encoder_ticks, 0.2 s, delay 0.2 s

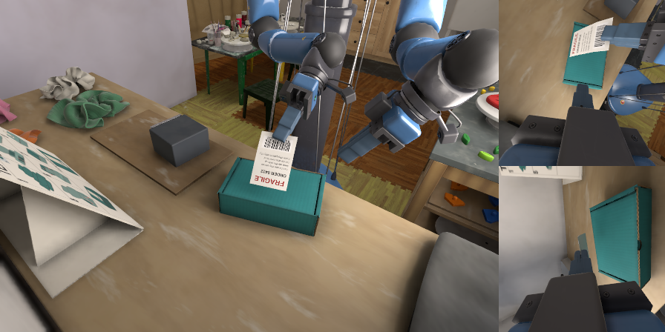R joints -42 6 99 -48 -74 139, 566 -7 957, 79 -24 -56, -58 -2 -82, 0. L joints 4 26 85 36 -108 -80, 601 126 971, 1 -56 -83, -100 -3 0, 0. Torso joints 731. Base. Camera 1056 85 1286, -73 -24 -64, -32 95 1
1571,2119,3173,1499,1209,3629,0,2093,2343,3013,2456,821,1135,0,731,0,0,2048

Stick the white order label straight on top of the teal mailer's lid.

1567,2112,3099,1477,1257,3696,0,2023,2368,2924,2437,912,1145,0,731,0,0,2048
